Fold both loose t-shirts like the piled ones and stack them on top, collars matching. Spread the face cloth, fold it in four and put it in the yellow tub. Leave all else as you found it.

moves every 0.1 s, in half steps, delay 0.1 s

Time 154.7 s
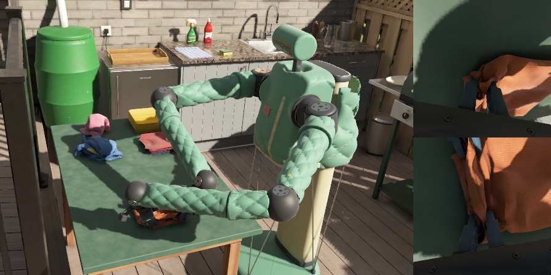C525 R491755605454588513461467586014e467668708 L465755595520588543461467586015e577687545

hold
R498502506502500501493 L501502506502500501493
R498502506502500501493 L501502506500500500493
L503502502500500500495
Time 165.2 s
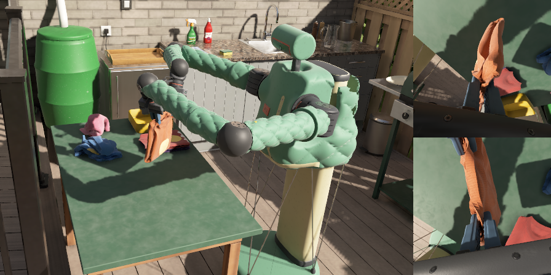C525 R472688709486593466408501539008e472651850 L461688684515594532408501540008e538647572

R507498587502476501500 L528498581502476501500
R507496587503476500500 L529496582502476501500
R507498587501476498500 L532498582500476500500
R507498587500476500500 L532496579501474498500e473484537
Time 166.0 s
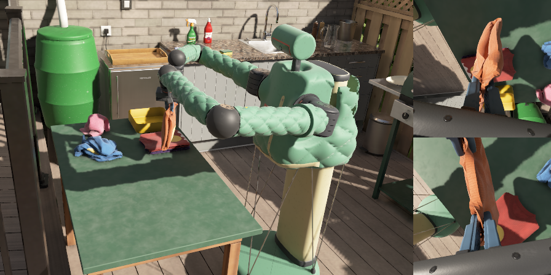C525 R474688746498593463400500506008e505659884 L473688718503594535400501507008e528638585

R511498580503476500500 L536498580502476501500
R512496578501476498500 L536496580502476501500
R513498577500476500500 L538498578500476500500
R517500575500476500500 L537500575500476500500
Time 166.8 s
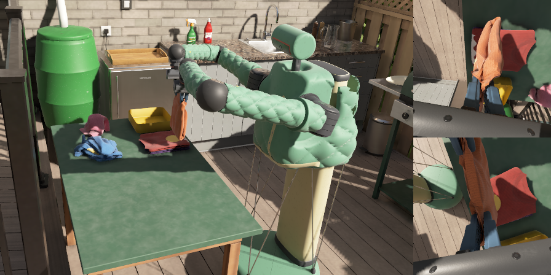C525 R478690778510593465404500472008e536664902 L487689751491594534404500473008e518624608

R518504555501480498500 L537506563500480500500
R513502541503484500500 L530502546500484500500
R512500530502490501500 L521500532500488500500
R510498513502494501500 L512498514
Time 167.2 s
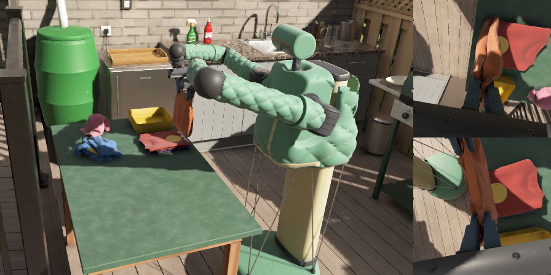C525 R481691789514593467408500460008e546665905 L493691764486594532408500461008e515617621

L508498503
L504496498
hold
hold
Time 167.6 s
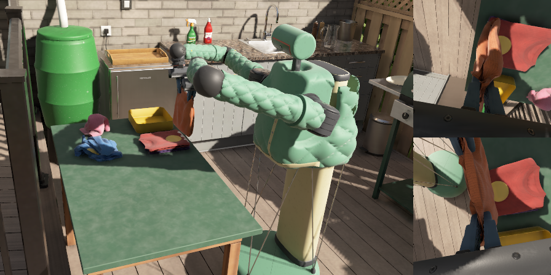C525 R482691790515593467409500459008e548666906 L494691765486594532408500460008e515616624

L503496500502498501500
hold
R505496497
hold
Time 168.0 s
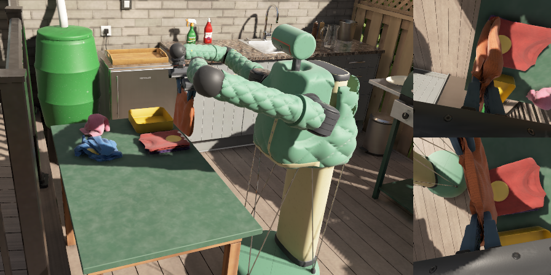C525 R482691790515593467409500459008e549666906 L494691765486593533409500459008e515616624

hold
hold
hold
hold
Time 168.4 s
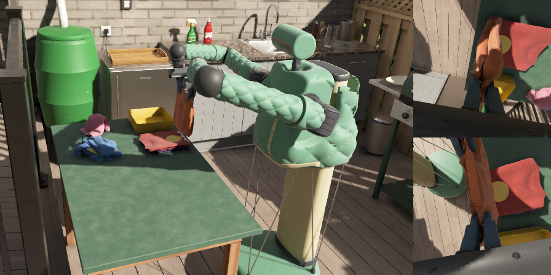C525 R482691790515593467409500459008e548666906 L494691765486593533409500459008e515616623

hold
hold
hold
hold
hold
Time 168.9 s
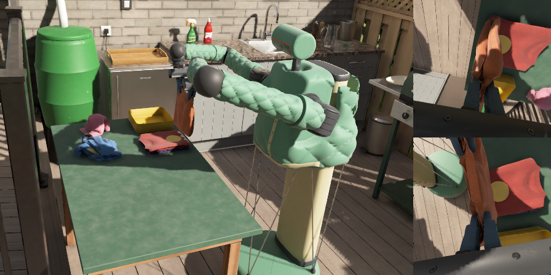C525 R482691790515593467409500459008e548666906 L494691765486593533409500459008e515616623

hold
hold
hold
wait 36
R510508503500500497500 L512510502
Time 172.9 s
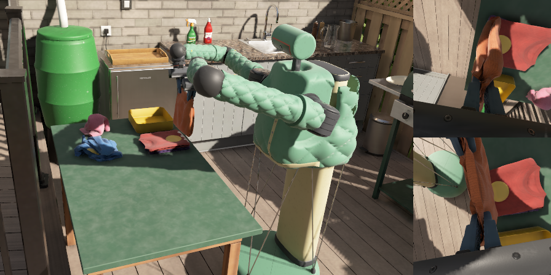C525 R482691790515593467409500459008e548666906 L494691765486593533409500459008e515616623

R521520506 L520522503500498497500
R522532507502500494500 L522534505502498494500
R515538504503500492500 L515540504503498492500
R497544495505500491500 L498546496505500491500
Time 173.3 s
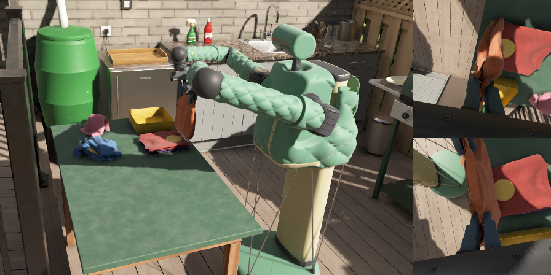C525 R485696792518593468409503459008e552666907 L497696766488593533409503459008e514618624

R480544489505498491500 L482544488506500489500
R470540484506498489500 L469542481507500488500
R466538481506500489500 L465540480506498489500
R465536480506500489500 L465536480503498490500e490552490
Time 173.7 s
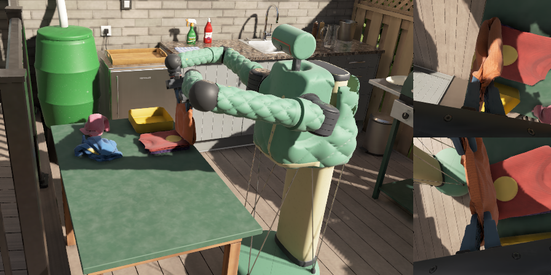C525 R480706789525592471410512459008e545664905 L492706763495593537409512459008e511629621

R467534484505500491500 L468532482503500490500e492550491
R465530483503500492500 L467530484505500491500
R464528481503500492500 L464530481505500491500
R462528480505500491500 L461528479505498491500
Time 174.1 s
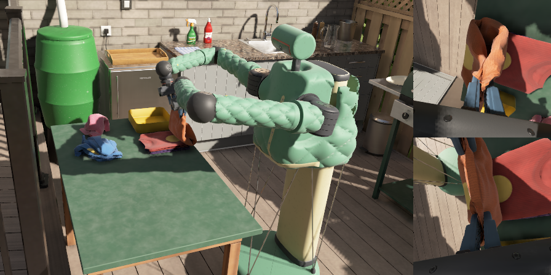C525 R473714785531591474410519460008e533664901 L484714760502592540410519460008e510639617

R459528481505500491500 L459528478505498491500
R461530479505500491500 L461530479505500491500
R462530480505500491500 L464530481505500491500
R464530481505500491500 L465530483505500491500
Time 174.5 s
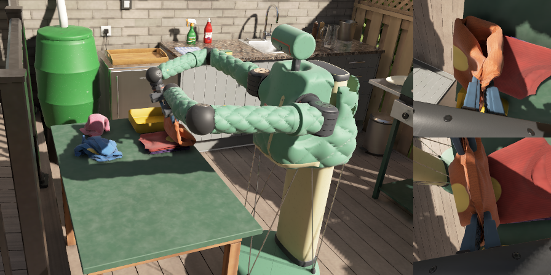C525 R464720781538590477412527460008e521664895 L475720756508590543412526460008e510649614

R464530481503500492500 L464530481503500492500
R465530480503500492500e442502464 L465532480503500492500e498534506
R464532481503500492500 L465534480505498491500
R465532483506500492500 L465532480505498491500
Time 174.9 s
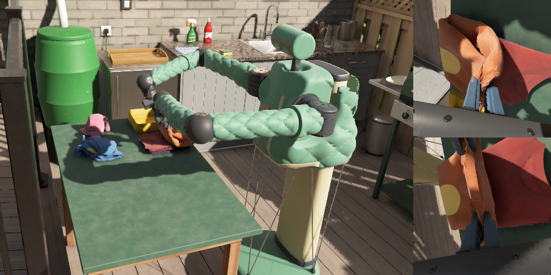C525 R456728777543588479414533461008e511666889 L468728752513588545414533461008e510658612

R468536482505500491500 L466536481505500491500e497572508
R471536482503498492500 L468536482503500492500
R471538485503500492500 L472540483503500492500
R476538486504500495500 L477538487502500494500
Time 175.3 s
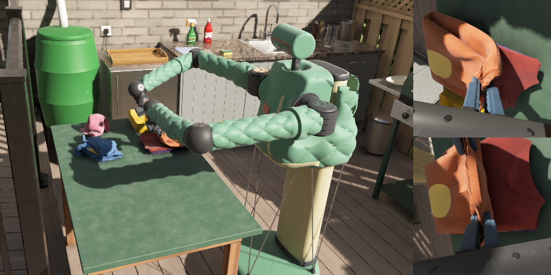C525 R449735774549585482416540462008e501666882 L460735748518586548416539462008e510668612

R480534489504500495500 L482534488502500494500
R486526492502500497500 L486526492501498496500
R492520494 L491520493501498496500
R498510496501500498500 L495508496501500498500
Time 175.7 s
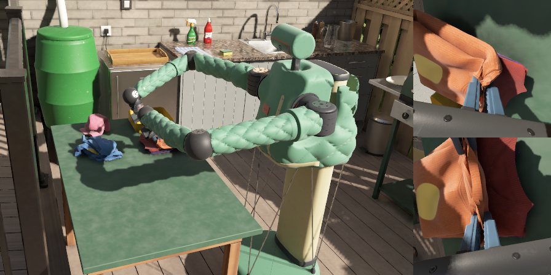C525 R445743772552584483418543463008e495668877 L456743746522584549418543462008e510675612

L500502497
hold
hold
hold
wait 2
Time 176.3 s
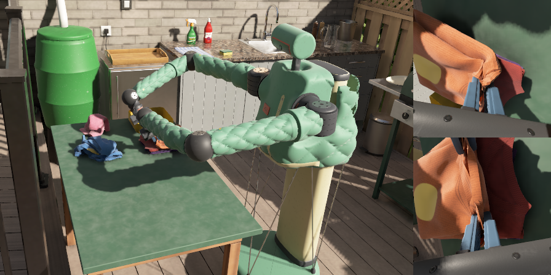C525 R444744771552584484418544463008e494669876 L456743746523584550418544463008e510677613

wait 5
R504490501500500503512 L506496502499500502511
R508484503 L509490505
hold
R504492501500498500500
L503494500
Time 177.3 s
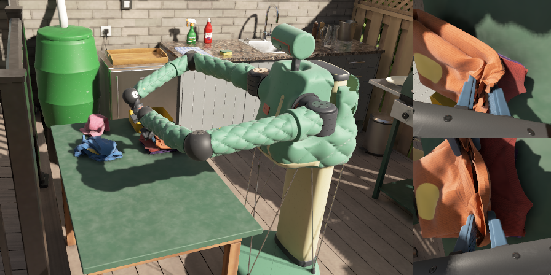C525 R445742772552584484418543463020e495669877 L456742746522584549418544463019e510676613

hold
L503496500
hold
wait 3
L504498495
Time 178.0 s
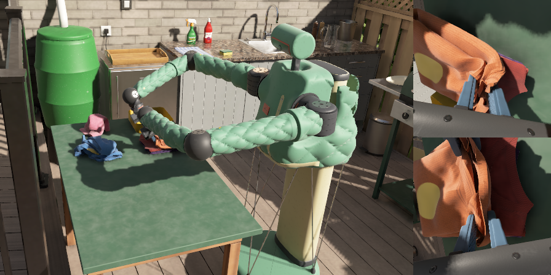C525 R445742772552584484418544463020e495669877 L456742747522584549418543463019e510675613

hold
hold
L503496500
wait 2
R506492502500502500510 L506490502500500500510
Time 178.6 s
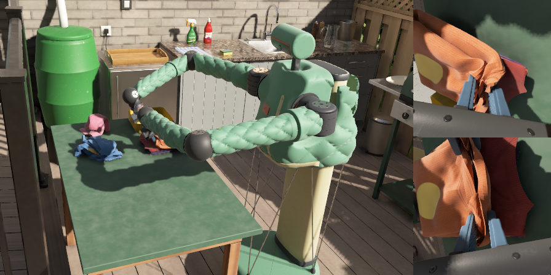C525 R445742772552584484418544463020e495669877 L457742746522584549418543463019e510675612

R509488502 L508486503
L506486502
hold
L503496500
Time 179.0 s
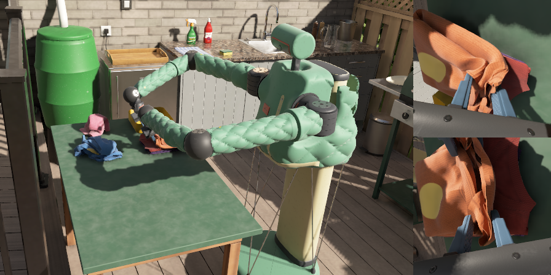C525 R446741772552584484418544463030e496668878 L457740747522584549418543463029e510675613

R503496500
R503496500 L503498500
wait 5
R502496497
hold
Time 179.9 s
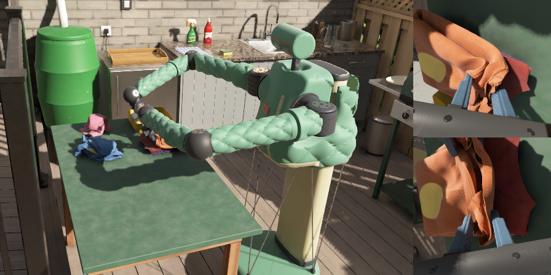C525 R446741772552584484418544463030e496668878 L457741747522584549418544463029e510675613

hold
hold
R494494495502500501500 L494494495502502501500
R483492492500500503500 L483492489500502503500
R473492486499500504500 L471492485499500504500
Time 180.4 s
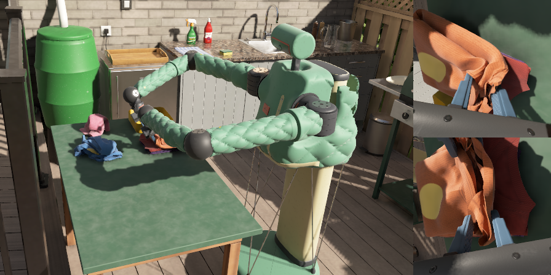C525 R445741772552584484418544463030e495668877 L457740747522584549418543463029e510675613

R466492486498500506500 L465494483498500506500
R462494483498500509500 L462494483497500508500
R461494482496500512500 L461494482496500512500
R462494480494500513500 L462494483494500513500
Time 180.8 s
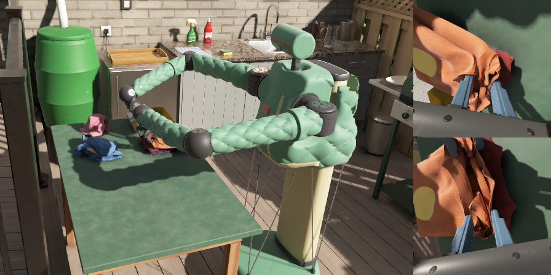C525 R438740769548586483416540463030e492669874 L449740743520585548416540463029e510674613

R462492480494500513500 L464494481494500513500
R465488483494500513500 L465488483494500513500
R465482483493500515500e482494484 L465480483494500518500
R471470485494500518500 L470470486494500518500
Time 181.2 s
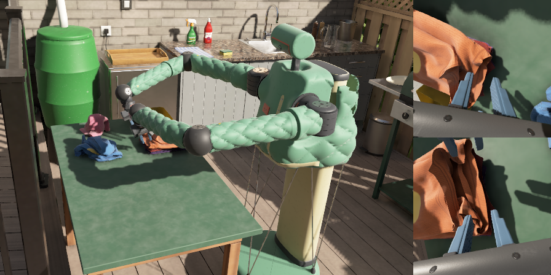C525 R430739765541589479413531461030e489669871 L441739740512589545413531462029e509670614

R477460487492500519500 L477462487492500519500
R489458494492500519500 L491458493492500517500e496456512
R501460498492500517500 L503458500492498517500e497454510
R515464504493500515500 L513462506493498515500
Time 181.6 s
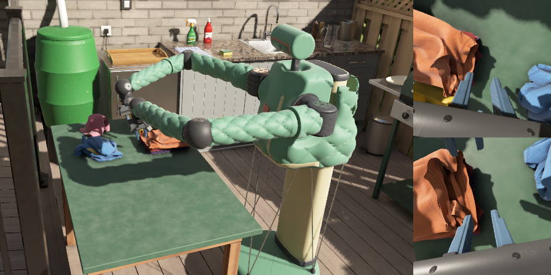C525 R424733763529592475410518460030e491667873 L436733737501592540410518461029e509661613

R521466506494500513500 L521468506494500513500
R522472507496500512500 L521474506496500512500
R519478505497500508500 L519480505497500508500
L513486503
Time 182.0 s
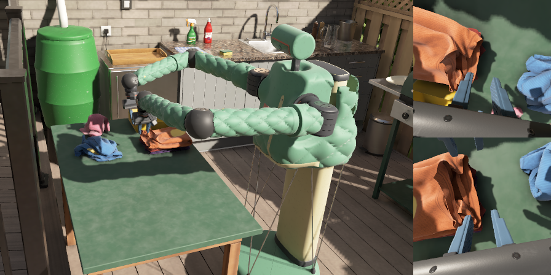C525 R428726764520593471409507459030e497665878 L439726739491593536409507459029e510652613

hold
R503498500
L503498500
hold
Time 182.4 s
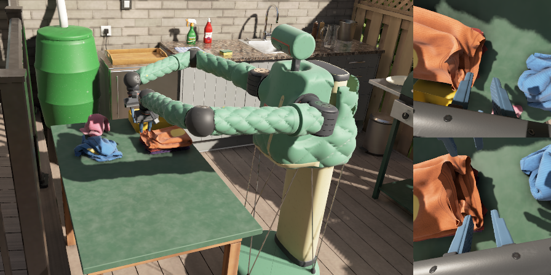C525 R429725764519593470409505459030e498665879 L440725739490593535409506459029e510651613

hold
hold
R503494500 L503496500
L503496500
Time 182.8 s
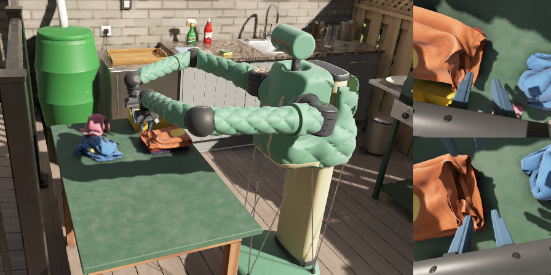C525 R429725765519593470409505459030e498665880 L440725739490593535409506459029e510651613

R503496500
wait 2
R516496505499500502497 L518496504500500503497
R534498512498500503491 L534498512499500504491
R549498518 L549498518498500506500
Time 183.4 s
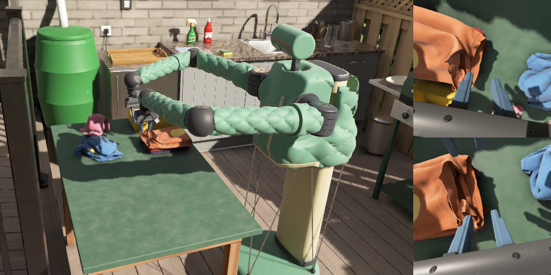C525 R430725765519593470409505459027e499665880 L441725740490593535409505459029e510650613

R557498522499500504494 L557500522498500506488
R558502523498498506500 L558502523498500506500
R558504523496498505500 L558506523
R560508524496500505500 L558508523496500505500
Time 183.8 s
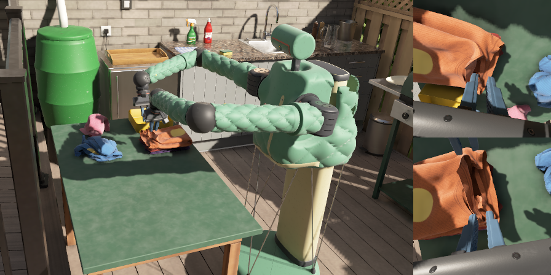C525 R440726770516594468409502459015e508665887 L452726744486593534409501459014e511647613

R560512524498500506500 L560514524498500506500
R560522524498500506500 L560522524498500506500e490494528
R551528520498500506500 L554528519498500506500
R531532512 L533532510
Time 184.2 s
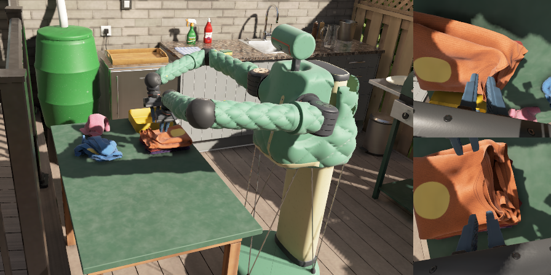C525 R452729775512593466409497459015e520665895 L463729750482593532409497459014e510644616

R515536504499500502500 L515538504499500502500
R501534498 L501534498
R500528497 L500528497
R501512498 L501514498
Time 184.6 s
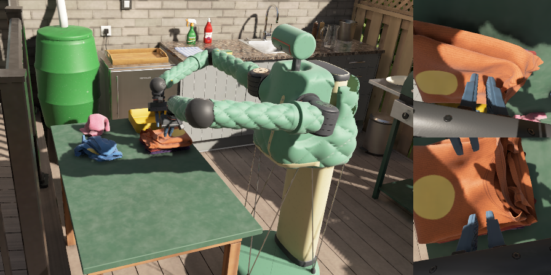C525 R455737777510593465409495459015e524665896 L467737751481593531409495459014e509646618

R503500500
hold
hold
hold
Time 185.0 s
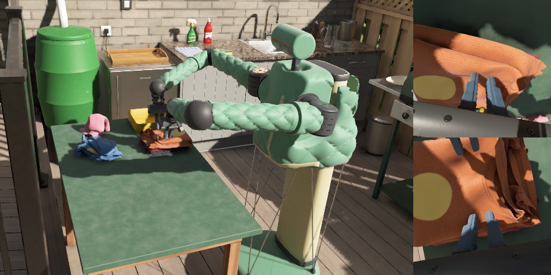C525 R455739777511593465409495459015e524665896 L467739751481593531409495459014e509647618

hold
R500498497 L500498497
R500498497 L500498497
hold
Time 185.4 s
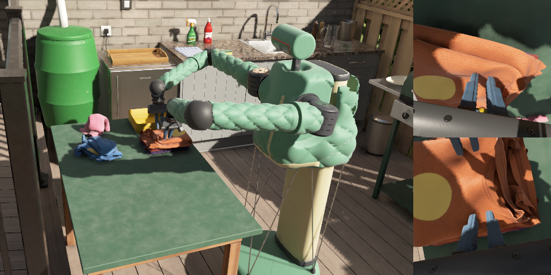C525 R455739777511593465409495459015e523665896 L467739751481593531409495459014e509647618

hold
hold
R492496494 L492496494
R480496489 L482496491
R471498485 L471498485
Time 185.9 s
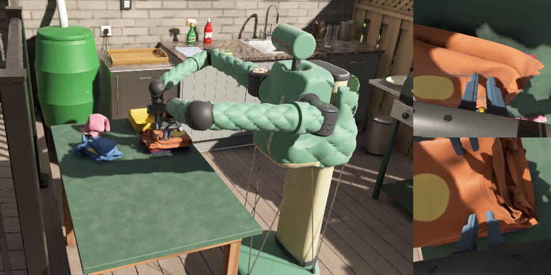C525 R454739776510593465409495459015e522666896 L465739750481593531409495459014e509647618

R465498483 L465500483
R461498482 L461500482
R464500481501500498500 L461500482501500498500
R464502481502500497500 L464500481501500496500e497524500
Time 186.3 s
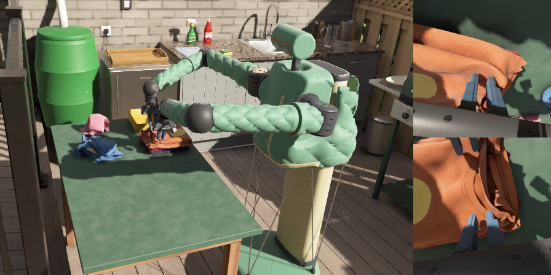C525 R446739773511593465409495459015e516666892 L457739747481593531409495459014e509649616

R464502481504500495500 L462502480502500494500e497526500
R461502482502500494500e446500465 L461502482502500494500e496526505
R461502482502500494497 L464502481505498494500
R459498481503500492500 L461500482505498494500
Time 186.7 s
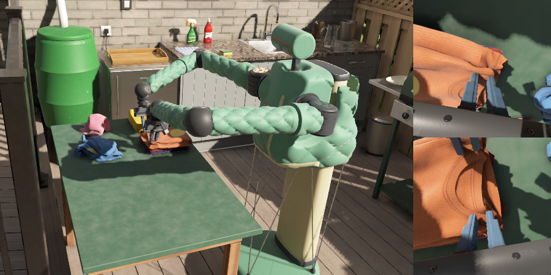C525 R438741769515593467409500459015e507667886 L449740743485593532409500459014e509652615

R462500480505500494500 L461500482503500492500
R462500480503500492500 L461498482502500494500
R462500483502500494500 L464500481502500494500
R464496481504500495500 L465496483504500495500
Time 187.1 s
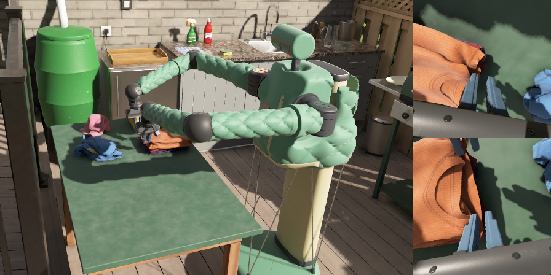C525 R429741765520593469409506459012e498668880 L441741739490593535409506459014e509658614

R468490482502500497503 L468490485502500497500
R470476484 L470476484
R474464487 L473466486
R479458491500500503500 L479458488499500502500
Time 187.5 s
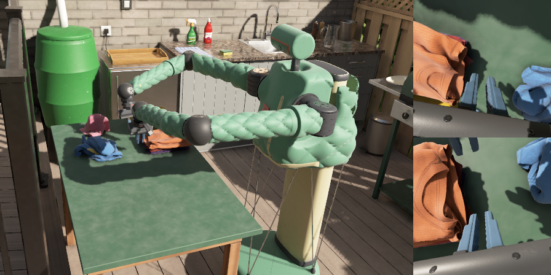C525 R422739762522593471409509459015e492668874 L433739736492593536409508459014e509660614

R486458492499500504500 L486458492499500504500
R489456494498500506500 L489454494498500506500
R492456494497500508500 L491456495497500508500
R494454495497500508500e494490495 L494456498497500508500
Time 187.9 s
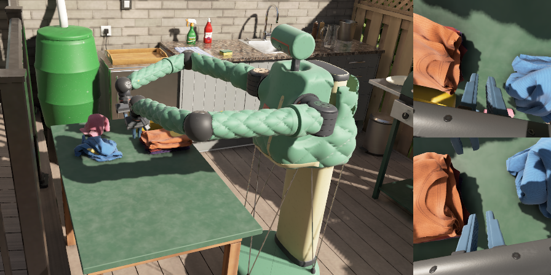C525 R418731760519593470409505459015e490667873 L430730734490593535409505459014e509656614

R498458496497500508500e495488496 L498460496497500508500
R500466497498500506500 L500464497498500506500
R501474498 L501474498499500504500
R503486500499500502500 L503486500
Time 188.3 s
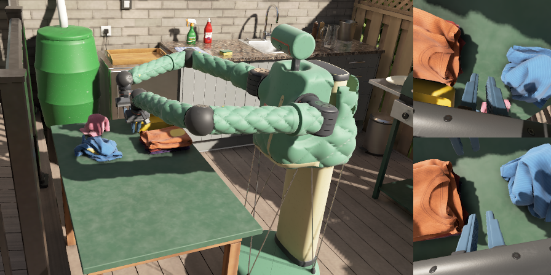C525 R417723759515593468409500458015e491664874 L429723734485593533409500459014e510650614

R503492500
R503496500
hold
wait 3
R506496499 L506494499
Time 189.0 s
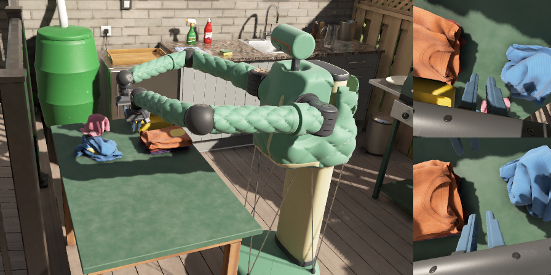C525 R417722760515593467409500459015e492664874 L429722734485593533409500459014e510649614

hold
hold
hold
R483488489503502502503 L511484476496504499505
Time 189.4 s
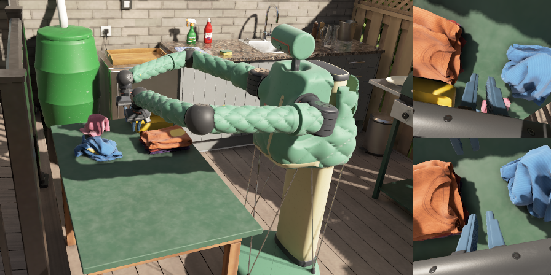C525 R418722760515593467409500459015e492664874 L429722734485593533409500459014e510649614

R462478477508502503507 L521470451493508499513e509482482
R443468465510500503500 L531456422490510497500
R435464459512500504512 L538452410488514496508
R433466459513500506500 L543448401487516494500
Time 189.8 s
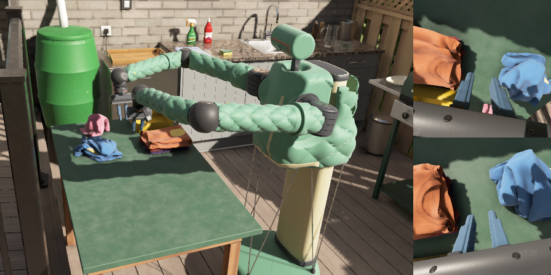C525 R409718755513595472409500459027e486663868 L434716723488595528407499464035e514644608

R439474464512500507504e440484427 L544454405487514494505
R444480468512500507500 L549460403487514494500
R450486470511500506500 L549468403488514496500
R456494472509500505500 L548472400490514497500
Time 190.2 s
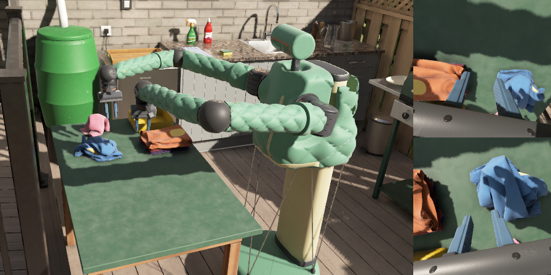C525 R396714748509598480409500459031e476659856 L443708704494598521403499474040e522637594

R457496474508500503500 L548474400491512498500e547488438
R457496474506500505500 L551476400493512499500e551486439
R460496473506500505503 L551474400493512499504
R462498477508502503500 L551476400493512499500
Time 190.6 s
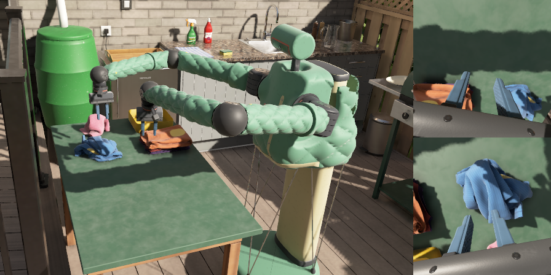C525 R386714742507599485409500459031e469658846 L452703683496599516401499483040e534632580

R462498477508502503504 L552476399493510499505
R465500477508500503500 L553480401493510499500
R465500480 L555482401493510499500e561500446
R468502480505500504500 L554482403494512498500e564496448
